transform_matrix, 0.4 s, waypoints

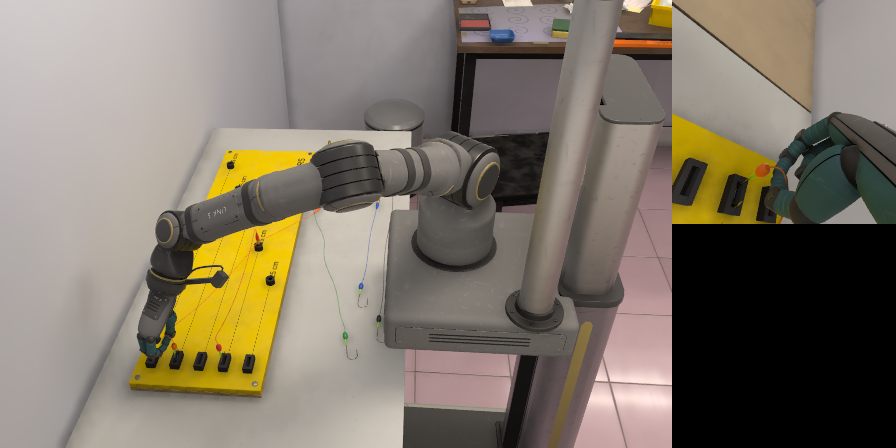R 548 206 72, 7 -13 -99, 42 90 -9, 0, tips 14 34 92, 17 42 92, 5 37 62. Base. Camera 147 923 935, 10 -77 -63, -99 -10 -4
matrix: -0.905 0.418 0.072 0.548 0.407 0.904 -0.132 0.206 -0.120 -0.090 -0.989 0.072; gripper: 0.000; thumb: 0.014 0.034 0.092; index: 0.017 0.042 0.092; middle: 0.005 0.037 0.062
base: 0.000 0.000 0.000

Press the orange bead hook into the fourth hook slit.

matrix: -0.890 0.429 0.155 0.542 0.418 0.903 -0.103 0.203 -0.184 -0.026 -0.983 0.073; thumb: 0.016 0.041 0.088; index: 0.017 0.037 0.089; middle: 0.005 0.037 0.061
